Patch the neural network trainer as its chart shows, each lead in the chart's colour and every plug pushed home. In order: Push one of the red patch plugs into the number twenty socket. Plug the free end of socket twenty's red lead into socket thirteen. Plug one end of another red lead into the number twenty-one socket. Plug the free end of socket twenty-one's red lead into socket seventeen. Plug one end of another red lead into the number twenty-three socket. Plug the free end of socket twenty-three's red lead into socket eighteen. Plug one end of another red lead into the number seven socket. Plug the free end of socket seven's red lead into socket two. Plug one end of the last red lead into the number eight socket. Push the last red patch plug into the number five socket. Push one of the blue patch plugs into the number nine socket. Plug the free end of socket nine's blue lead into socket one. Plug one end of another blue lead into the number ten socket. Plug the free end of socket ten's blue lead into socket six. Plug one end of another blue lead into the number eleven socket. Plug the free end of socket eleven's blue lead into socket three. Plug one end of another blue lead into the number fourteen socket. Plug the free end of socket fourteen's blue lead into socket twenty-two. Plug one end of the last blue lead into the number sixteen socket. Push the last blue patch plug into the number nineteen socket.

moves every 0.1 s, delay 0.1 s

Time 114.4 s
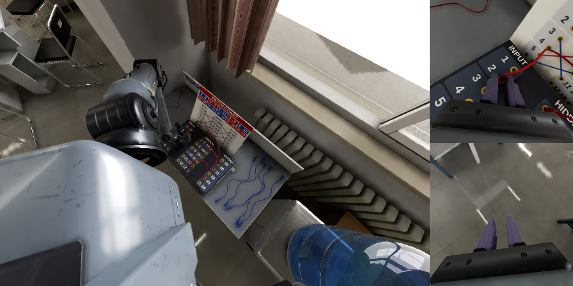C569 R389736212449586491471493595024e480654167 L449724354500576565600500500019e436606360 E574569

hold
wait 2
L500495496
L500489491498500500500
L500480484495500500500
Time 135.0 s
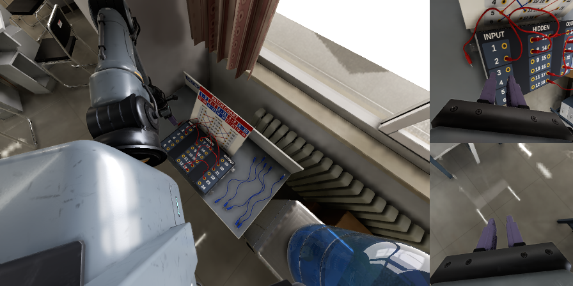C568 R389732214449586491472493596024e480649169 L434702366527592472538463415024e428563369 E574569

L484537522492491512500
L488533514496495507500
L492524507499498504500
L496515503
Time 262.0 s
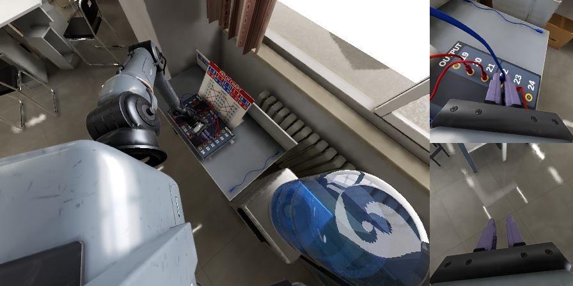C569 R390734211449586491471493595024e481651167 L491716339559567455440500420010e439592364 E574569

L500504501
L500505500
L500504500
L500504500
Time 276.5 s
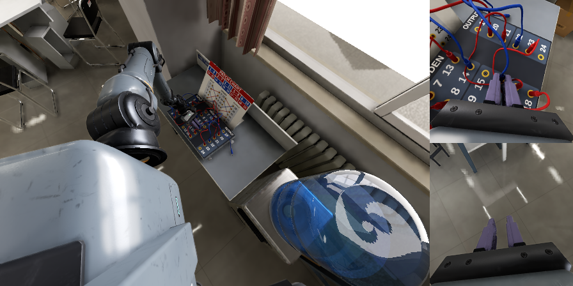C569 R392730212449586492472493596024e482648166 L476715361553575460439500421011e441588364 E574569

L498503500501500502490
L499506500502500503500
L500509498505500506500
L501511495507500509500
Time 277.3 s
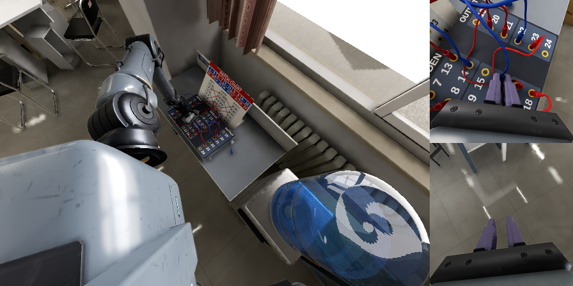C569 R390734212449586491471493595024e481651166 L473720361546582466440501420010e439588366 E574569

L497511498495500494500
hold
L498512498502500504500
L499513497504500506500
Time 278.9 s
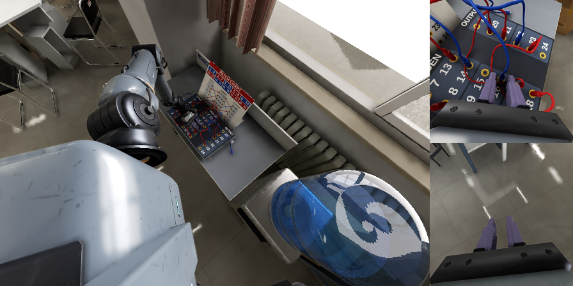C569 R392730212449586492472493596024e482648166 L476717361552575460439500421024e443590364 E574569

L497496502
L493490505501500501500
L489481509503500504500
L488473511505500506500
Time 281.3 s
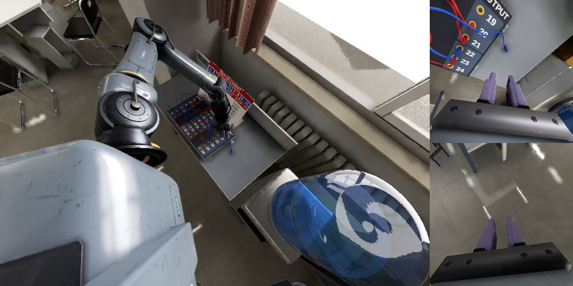C569 R392730212449586492472493596024e482648166 L519687328514593467592475469024e449576368 E574569

L523544482502472516500
L522547484504477512500
L516545486504484508500
L513538490503491504500
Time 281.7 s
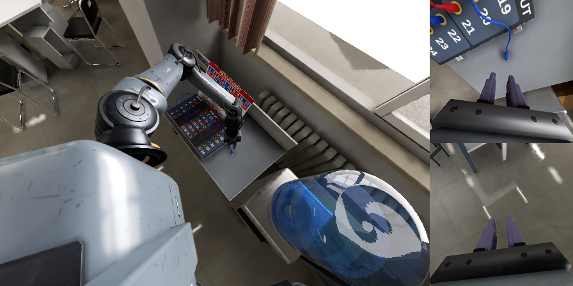C569 R392731212449586492472493596024e482648166 L528705321505596473600496504024e470592363 E574569

L507527495501496502500
L504515498
L502507500
hold
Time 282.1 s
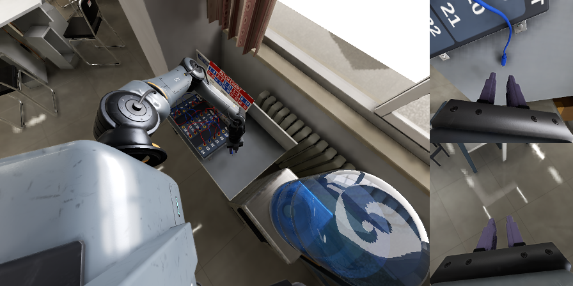C569 R392730212449586492472493596024e482648166 L532718317503597476599500512024e478601357 E574569

hold
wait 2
L500504501498499500500
L500509502495498499500
L499514503492497499500
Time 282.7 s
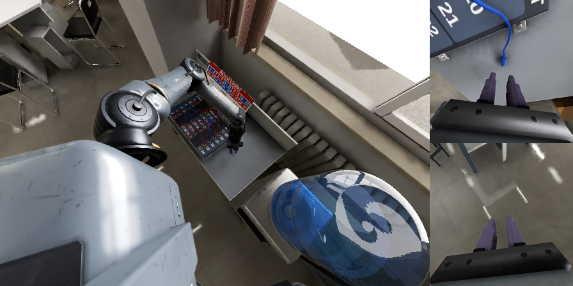C569 R392730212449586491472493596024e482648166 L532718318503597475599500513024e478602357 E574569

L499517504489496498500
L499516505489496497500
L498515505491497498500
L499512504494498499500
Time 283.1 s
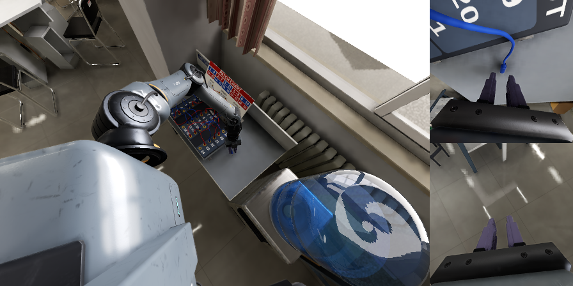C569 R392730212449586491472493596024e482648166 L531725319508592461598500518024e476606355 E574569

L500508503497499499500
L500505503
L499504503
hold
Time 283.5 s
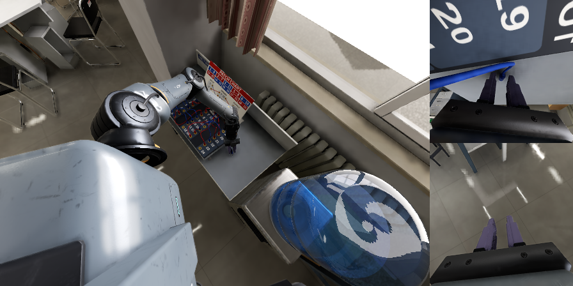C569 R392730212449586491472493596024e482648166 L531729321509589456598500520024e477608354 E574569

L500501500
L500500500500500500476
L500500500
hold
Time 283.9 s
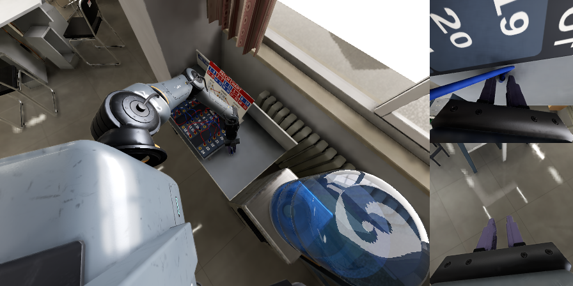C569 R392730212449586492472493596024e482648166 L531730321509589456598500520024e477609353 E574569

hold
hold
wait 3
L499495501
L499488503
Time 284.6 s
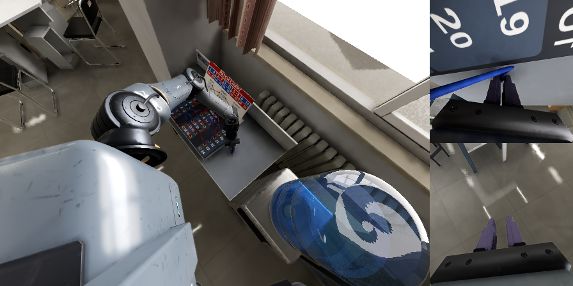C569 R392730212449586492472493596024e482648166 L531730321509589456598500520010e477609353 E574569

L499479506503498498500
L499473507507496495500
L499470507513495491500e471473519
L501468506518495487500e470472517
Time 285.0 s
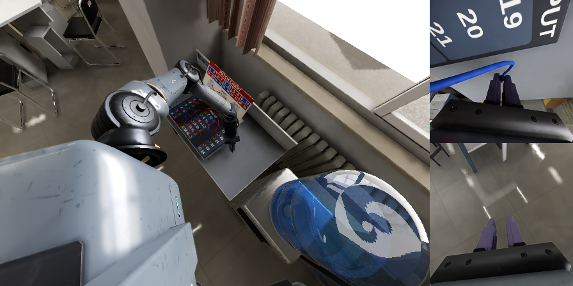C569 R392730212449586492472493596024e482648166 L531721323514591461597495523010e471602359 E574569

L502469505522495485500
L501472505523495486500
L500474505524495488500
L500475507525494489500
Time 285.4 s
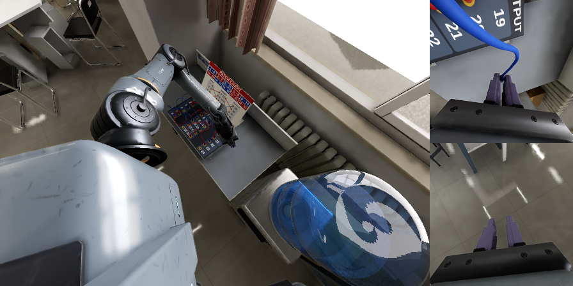C569 R392730212449586491472493596024e482648166 L531709326533594488592471524010e459593364 E574569

L499475510526493491500
L497475512527492494500
L495476516526489499500
L492478519524487504500
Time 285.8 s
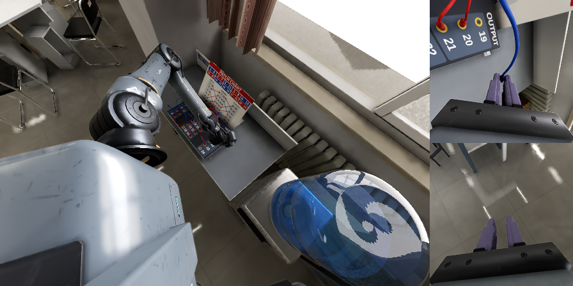C569 R392730212449586491472493596024e482648166 L531696330546583531584447516010e456594364 E574569

L492484521518488507500
L492490520512490508500
L491495518508492509500
L493497516505493508500
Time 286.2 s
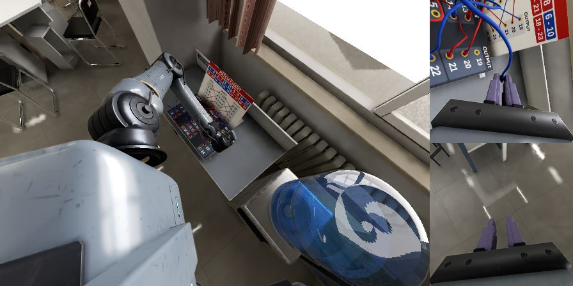C569 R392731212449586491472493596024e482648166 L527689339531574560585450516010e456601361 E574569

L494498516503493509500
L494498518502493511500
L490503522500492514500
L488510526499491518500
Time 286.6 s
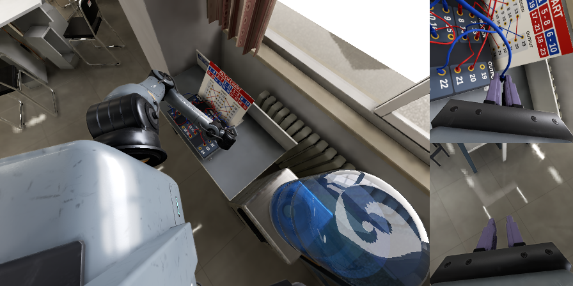C569 R392730212449586491472493596024e482648166 L523688346513574566590463523010e445612353 E574569

L488526522497491521500
L492540515495492521500
L496543508495495515500
L499539504497499507500
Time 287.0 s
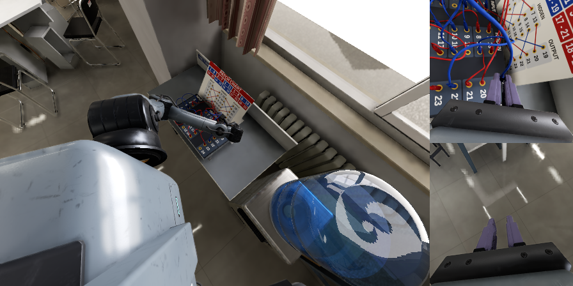C569 R392730212449586491472493596024e482648166 L518699355481576562593493537010e444629337 E574569

L500528502
L500516501500500500500
L501508500
hold
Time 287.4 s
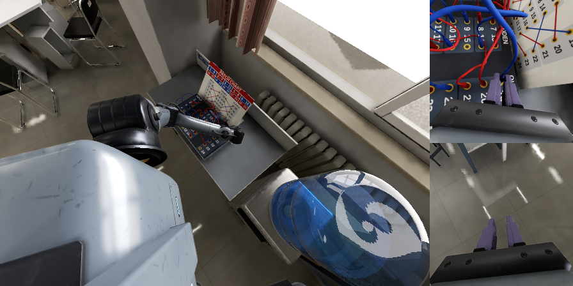C569 R392730212449586492472493596024e482648166 L517712356475576560592500538010e449633333 E574569

hold
L500499500
hold
L500502500
L500504500
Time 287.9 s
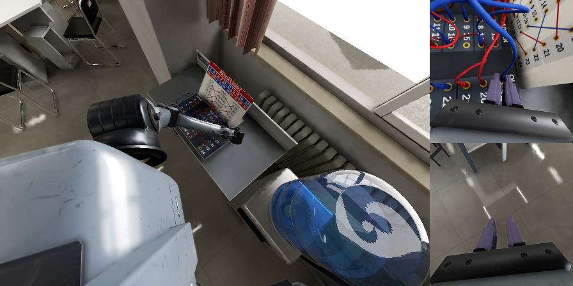C569 R392730212449586492472493596024e482648166 L517712356475576560592500538010e449633333 E574569

L500505499
L500505500
L500504500
L500503500
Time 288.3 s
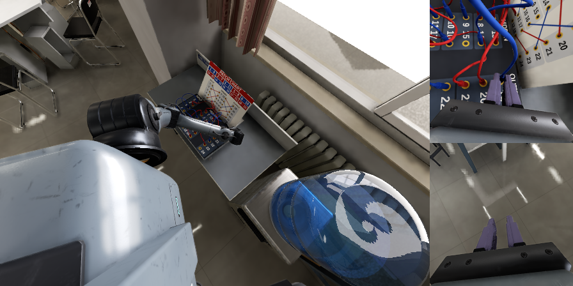C569 R392730212449586491472493596024e482648166 L517714356475576560592500539010e450633332 E574569

L500504500
L500504500
hold
hold
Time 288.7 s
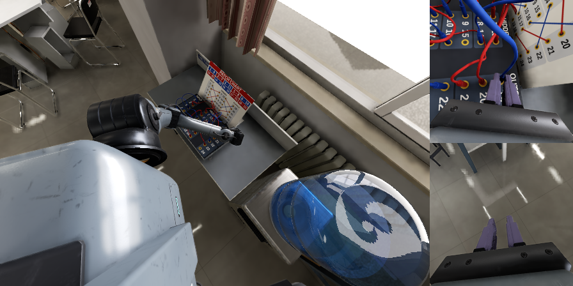C569 R392730212449586492472493596024e482648166 L517716356475576560592500539010e451633332 E574569

L499507499499501499500
L499513497498501499500
L498515496497500499500
L498516495
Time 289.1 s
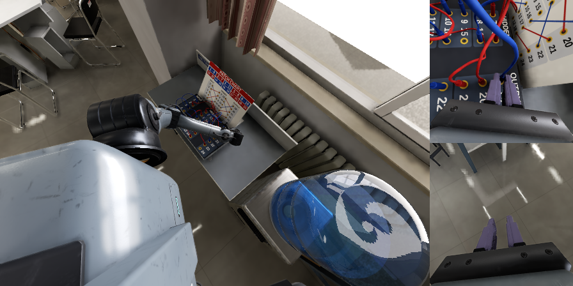C569 R392731212449586492472493596024e482648166 L517717356476576560592500538010e451634332 E574569

L497516495497501499500
L497514495
hold
hold
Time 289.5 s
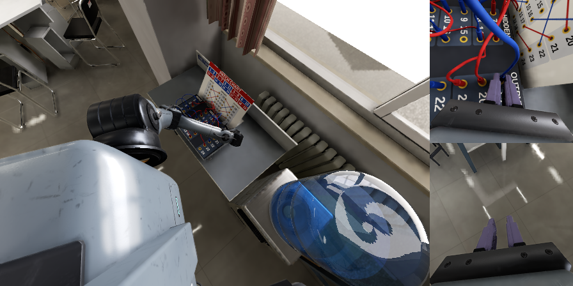C569 R390734212449586491471493595024e481652166 L514722357474576559592500540010e448638331 E574569

L499507497498501500500
L500501499499501500513
L500499500
hold
hold
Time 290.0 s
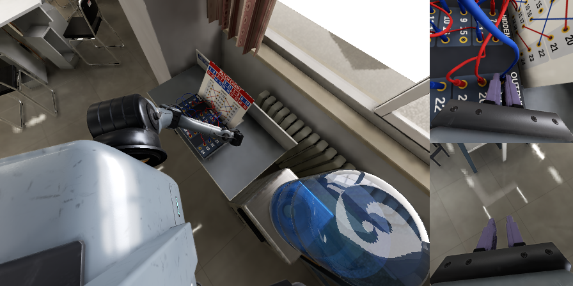C569 R392730212449586491472493596024e482648166 L517718356475576560592500538017e451634332 E574569

L500500500500500500500
hold
hold
L501496497499500500500
L503492493498500499500
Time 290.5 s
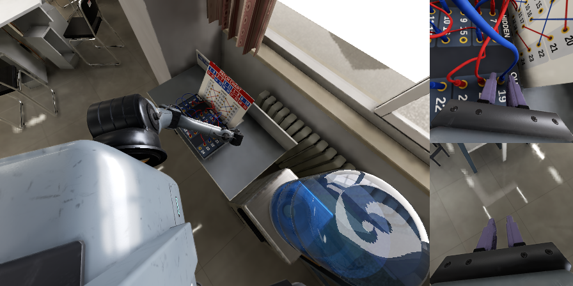C569 R392730212449586492472493596024e482648166 L517718356476576560592500538023e451634332 E574569

L505486489495500498500
L506479486491500496500
L506471484488500495500
L506464485488500495500
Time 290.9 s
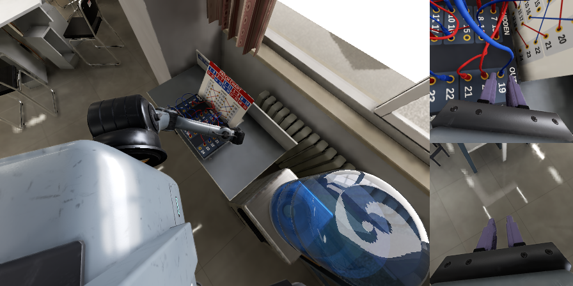C569 R392730212449586491472493596024e482648166 L520711351478582553592500538023e447635329 E574569

L505457489490500496500e486509476
L501452494491500497500e490508479
L492454505492500497500e490508476
L484460515493500497500e491509472
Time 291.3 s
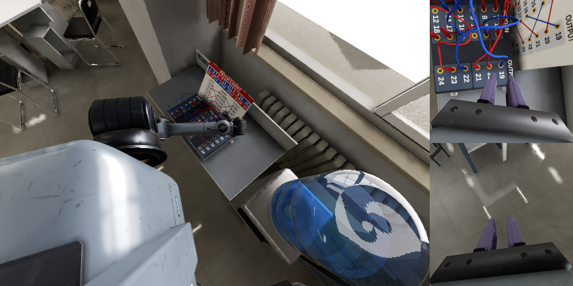C569 R390734211449586491471493595024e481652167 L518696347484591538592500539023e437643318 E574569

L480469520494500497500e494507474
L481478519495499498500
L485487515
L491493510
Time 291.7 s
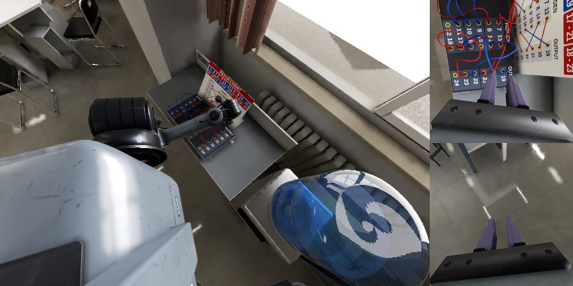C569 R392730212449586491472493596024e482648166 L513678354488595529592500538023e437643306 E574569

L496497505
hold
L500500500
hold
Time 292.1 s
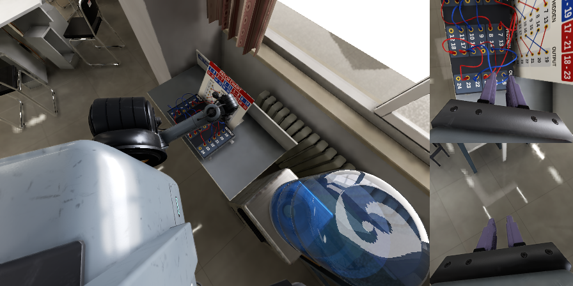C569 R392730212449586492472493596024e482648166 L511676357488595529592500539023e436643305 E574569

hold
hold
hold
hold
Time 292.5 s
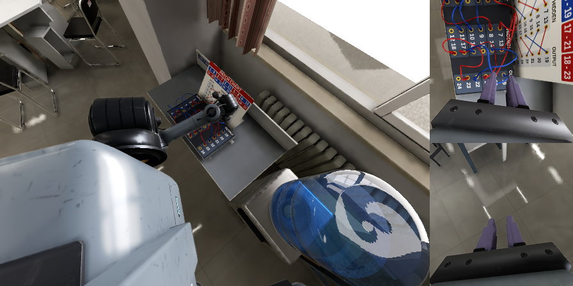C569 R392730212449586492472493596024e482648166 L511676357488595529592500539023e436643305 E574569

hold
hold
hold
hold
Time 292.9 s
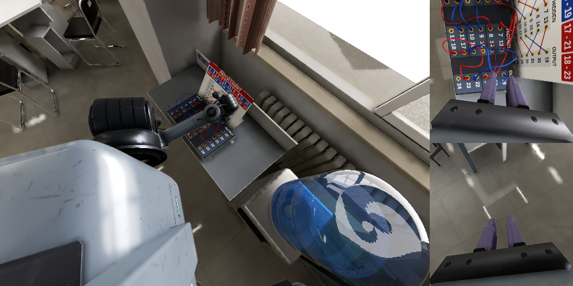C569 R392730212449586492472493596024e482648166 L511676357488595529592500539023e436643305 E574569

done
